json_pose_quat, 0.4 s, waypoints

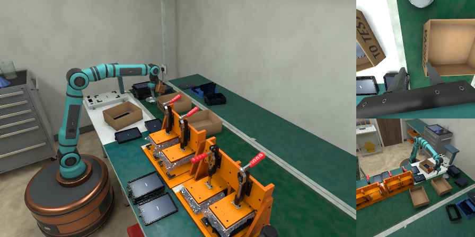R 819 40 174, 4 -4 -100, 99 16 4, 52. Base. Camera 168 -1445 967, 42 73 -54, 86 -51 -1
{"arm": {"position": [0.819, 0.040, 0.174], "rotation": [0.029, 0.647, 0.762, -0.001], "gripper": 0.052}, "base": [0.000, 0.000, 0.000]}

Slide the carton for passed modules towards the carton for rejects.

{"arm": {"position": [0.865, 0.054, 0.131], "rotation": [0.002, 0.720, 0.694, 0.000]}}
